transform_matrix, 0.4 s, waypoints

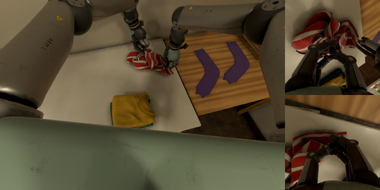R 632 -105 868, -1 2 -100, -80 -60 0, 0, tips 0 -2 142, 23 0 144, 0 10 147, -23 0 143. L 688 53 922, -10 -33 -94, -24 -91 34, 0, tips 0 -1 143, 23 2 143, 0 -15 149, -23 4 144. Base. Head 6 64. Camera 119 6 1489, 43 4 -90, 10 -100 0
right matrix: 0.601 -0.799 -0.012 0.632 -0.799 -0.602 0.021 -0.105 -0.024 -0.003 -1.000 0.868; gripper: 0.000; thumb: 0.000 -0.002 0.142; index: 0.023 0.000 0.144; middle: 0.000 0.010 0.147; ring: -0.023 0.000 0.143
left matrix: 0.966 -0.241 -0.095 0.688 -0.259 -0.908 -0.329 0.053 -0.007 0.342 -0.940 0.922; gripper: 0.000; thumb: 0.000 -0.001 0.143; index: 0.023 0.002 0.143; middle: 0.000 -0.015 0.149; ring: -0.023 0.004 0.144
base: 0.000 0.000 0.000
head: 0.098 1.122

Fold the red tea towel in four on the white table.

right matrix: 0.588 -0.808 -0.012 0.630 -0.808 -0.589 0.010 -0.111 -0.015 0.004 -1.000 0.866; gripper: 0.032; thumb: 0.000 -0.026 0.145; index: 0.023 0.025 0.147; middle: 0.000 0.028 0.147; ring: -0.023 0.025 0.147
left thumb: 0.000 -0.010 0.138; index: 0.023 0.003 0.144; middle: 0.000 0.001 0.144
